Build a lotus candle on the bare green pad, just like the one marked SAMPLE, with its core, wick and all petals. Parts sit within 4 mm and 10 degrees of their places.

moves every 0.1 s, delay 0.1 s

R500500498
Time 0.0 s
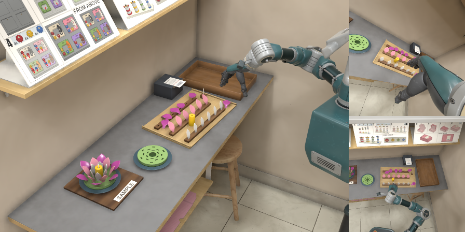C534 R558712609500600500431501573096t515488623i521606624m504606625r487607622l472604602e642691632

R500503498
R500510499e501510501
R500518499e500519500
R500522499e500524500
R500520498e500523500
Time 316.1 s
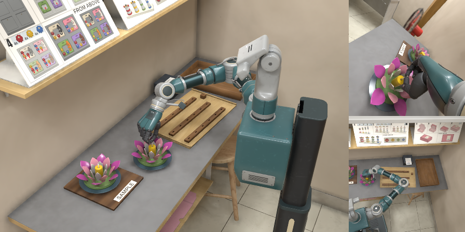C534 R474763587494599492444490418000t518537606i520551607m506545564r490542558l478541553e563708642

R501509499
R500506499i500498499
Rt500501500i500499500
Rt500499500i500501500
R501500498t500498500i500501500
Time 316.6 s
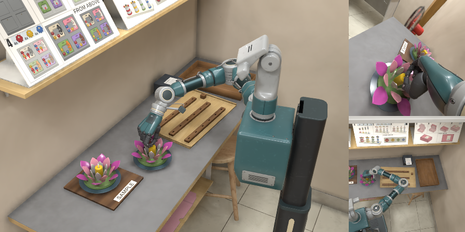C534 R474767587494599492444490418000t518537606i519552608m506545564r490542558l478541553e562709642

Rt500498500i500502500
Rt500497501i500502500
Rt500495500i499506499m500500502r500500501l500500501
Rt500497500i499507500m500499505r500500503l500500503
Rt500499500m500500506r500499504
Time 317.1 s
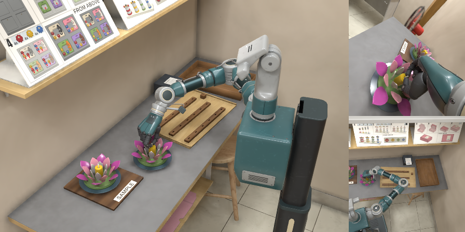C534 R474767587494599492444490418002t518533606i519555607m506545565r490542558l478541553e562709642

Rm500500506r500500504l500500503
R501498499m500500505r500500503l501498503
R501492500r500500502l501498503
R501484500r500500502l501499503
R502473500m500500501r500500502
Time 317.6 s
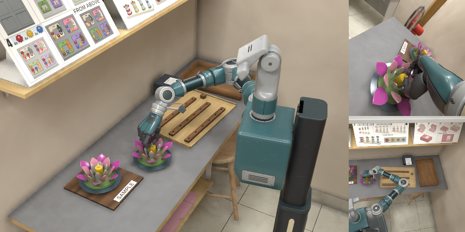C534 R474766587494599492444490418005t518532606i518561608m507544573r490541563l479539558e563709642

R502462500l500500501e504485502
R503452499r500499501
R507448497
R518450494r500499501
R529457492
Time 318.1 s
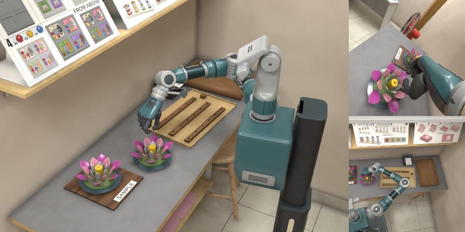C534 R475746587494599492444490418005t518532606i518561608m507544574r490541565l478539559e565702642

R531472491
R525486492
R514496495
hold
hold
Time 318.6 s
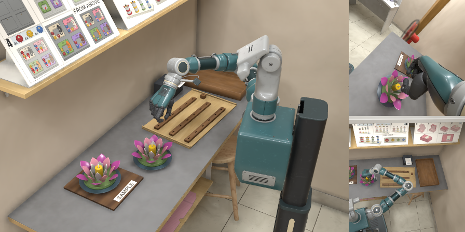C534 R487733584494599492443490418005t518532606i518561608m507544574r490540566l478539559e574699643

hold
Rt499497500i499503500
Rt499492500i499509500
Rt499488501i498514500
Rt498484504i497516503
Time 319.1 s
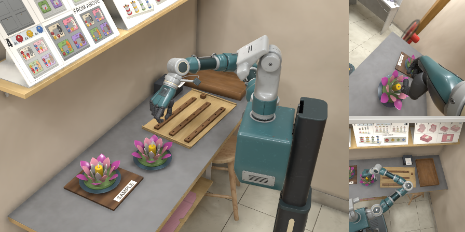C534 R487733584494599492444490418010t517529606i518564608m507544574r490540566l478539559e574699643

Rt497486509i498515508
Rt497489508i499510508
hold
hold
hold
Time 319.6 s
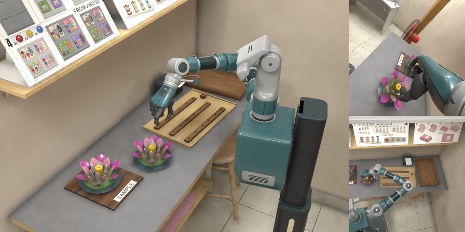C534 R487733584494599492444490418039t514510615i515584616m507544574r490540566l478539559e574699643

Rt501500500
hold
hold
hold
hold
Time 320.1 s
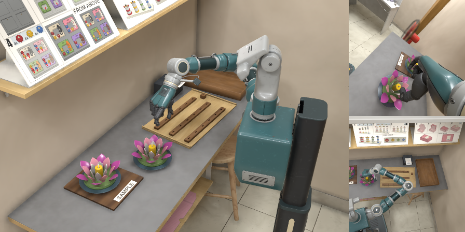C534 R487733584494599492444490418040t515510616i515584617m507544574r490540566l478539559e574699643

hold
hold
hold
hold
hold
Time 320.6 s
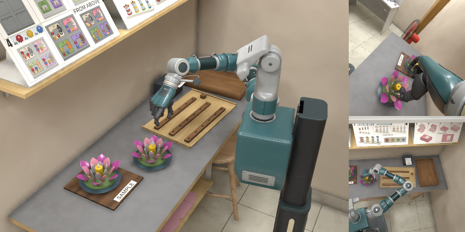C534 R487733584494599492444490418040t515510616i515584617m507544574r490540566l478539559e574699643

done
